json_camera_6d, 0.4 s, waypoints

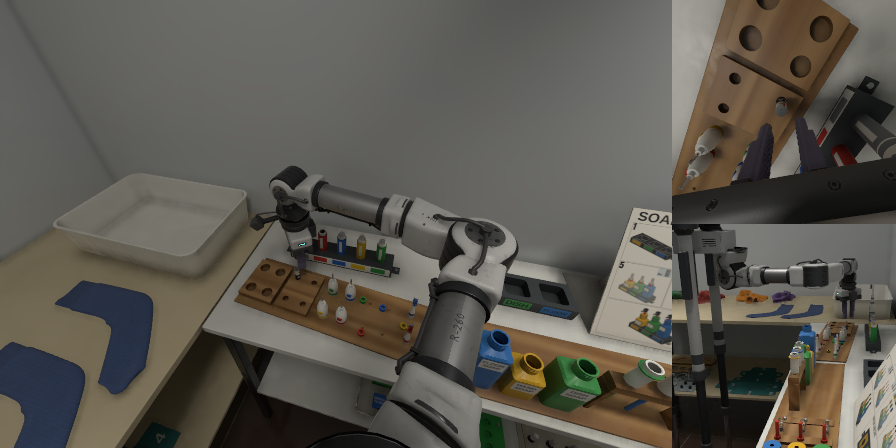R -92 90 721, 1 76 65, -35 -61 71, 25. Base. Camera 1427, 0 -76 -65
{"arm": {"position": [-0.092, 0.090, 0.721], "rotation": [-0.938, 0.233, -0.259, -0.348, -0.612, 0.710], "gripper": 0.025}, "base": [0.000, 0.000, 0.000]}

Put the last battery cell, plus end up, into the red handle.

{"arm": {"position": [-0.102, 0.101, 0.726], "rotation": [-0.938, 0.230, -0.261, -0.348, -0.613, 0.709], "gripper": 0.025}, "base": [0.000, 0.000, 0.000]}
